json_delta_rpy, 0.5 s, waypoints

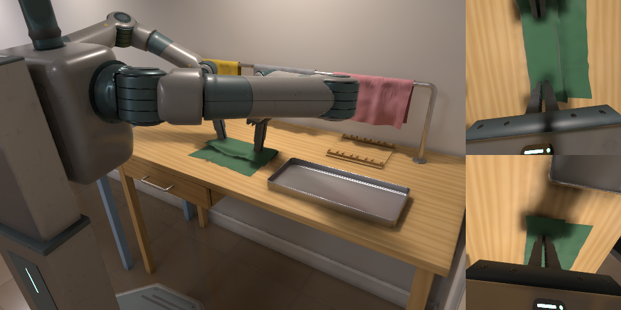R 558 -258 837, 2 17 -98, -99 13 0, 7. L 597 -82 837, -3 -17 -98, -99 14 1, 8. Base. Camera -428 -751 1419, 75 46 -48, 48 -87 -8

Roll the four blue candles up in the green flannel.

{"right": {"position": {"x": -6.2, "y": 1.2, "z": -0.1}, "grip": 0.07}, "left": {"position": {"x": -6.5, "y": 1.1, "z": -1.2}, "rotation": {"roll": 0.0, "pitch": -0.2, "yaw": 0.0}, "grip": 0.07}}
